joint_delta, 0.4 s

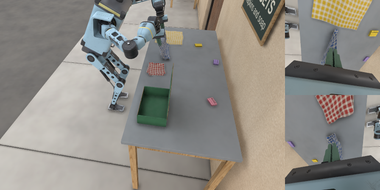R joints 110 49 -69 122 80 -93 -18, 483 -187 174, 27 13 -95, -96 6 -26, 2. L joints 130 27 -93 111 86 -82 -5, 491 58 175, 26 -8 -96, 96 1 26, 2. Torso joints 386. Base. Camera 554 -1558 973, -11 69 -71, 99 15 0

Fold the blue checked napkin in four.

R483515499531528499515498 L492502495529526497520504 T501 B500500500
